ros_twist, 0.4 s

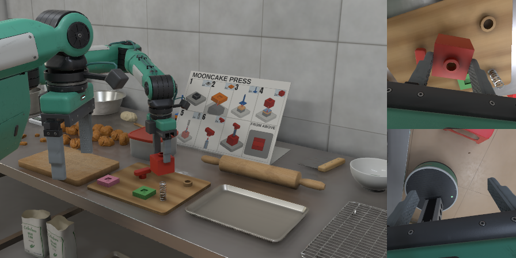R 460 -302 301, 0 0 -100, 0 -100 0, 110. L 495 258 97, 0 0 -100, 61 -80 0, 55. Base. Camera 755 -973 575, -13 95 -30, 99 13 0

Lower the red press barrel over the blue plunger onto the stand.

right_twist: {linear: {x: 0.000, y: -0.001, z: 0.000}, angular: {x: 0.00, y: 0.00, z: 0.00}}
right_gripper: {position: 0.110}
left_twist: {linear: {x: -0.039, y: 0.159, z: 0.129}, angular: {x: 0.00, y: 0.00, z: 0.12}}
left_gripper: {position: 0.049}
cmd_vel: {linear: {x: 0.000, y: 0.000}, angular: {z: 0.000}}
